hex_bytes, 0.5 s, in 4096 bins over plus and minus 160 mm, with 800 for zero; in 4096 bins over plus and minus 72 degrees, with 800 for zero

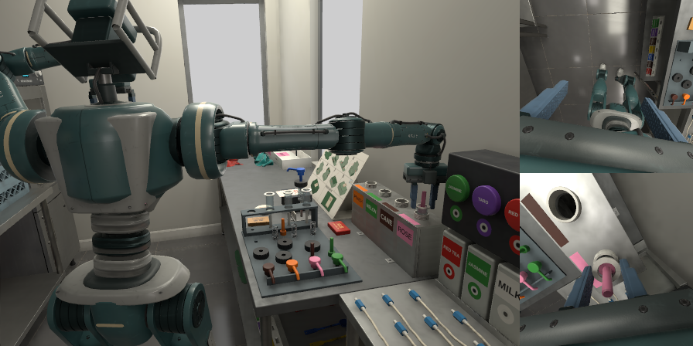R 459 388 924, 0 100 0, 99 0 -16, 40. L -466 108 1083, 0 100 0, 100 0 -8, 110. Base. Camera 595, -1 28 96, 100 5 0

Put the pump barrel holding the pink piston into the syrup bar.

8017FE8897F97FF800A91800800800800800800000800800800
